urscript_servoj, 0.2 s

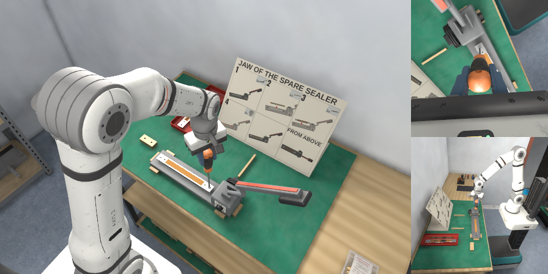R joints -3 11 125 -3 45 -57, 456 12 225, -1 -4 -100, -88 47 -1, 31. Torso joints 532. Base. Camera 31 -288 978, 51 36 -78, 55 -84 -3
servoj([-0.0505, 0.1947, 2.1780, -0.0524, 0.7820, -0.9889])
rq_move(183)
set_torso([0.532])
set_base([0.000, 0.000, 0.0000])

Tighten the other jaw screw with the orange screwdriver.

servoj([-0.0512, 0.1858, 2.1897, -0.0556, 0.7595, -1.4922])
rq_move(204)
